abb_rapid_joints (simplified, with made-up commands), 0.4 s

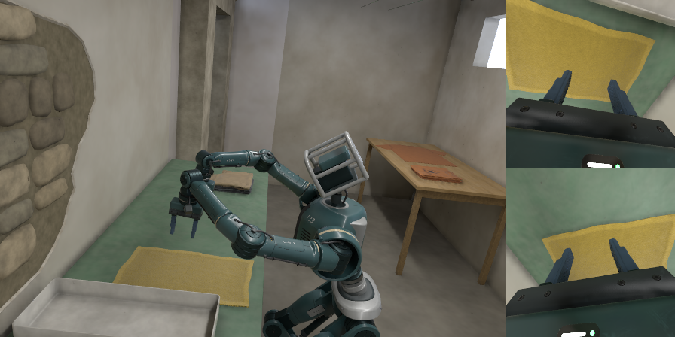R joints 121 12 -112 58 -61 90 -48, 574 -88 214, 11 0 -99, -99 0 -11, 63. L joints 103 20 -75 61 -93 108 131, 578 147 214, 10 0 -99, 99 0 10, 63. Torso joints 260. Base. Camera 321 1318 866, 2 -95 -31, -99 -6 10
T_ROB_R: MoveAbsJ [120.8,11.7,-111.6,57.9,-61.1,90.1,-48.2], v10, fine, tool0;
T_ROB_R: g_MoveTo 62.9;
T_ROB_L: MoveAbsJ [102.7,20.4,-75.2,61.4,-92.8,108.2,131.2], v10, fine, tool0;
T_ROB_L: g_MoveTo 63.0;
Set_torso [260.0];
Set_base [0.0,0.0,0.0];

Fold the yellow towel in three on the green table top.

Set_base [3.3,34.8,0.0];
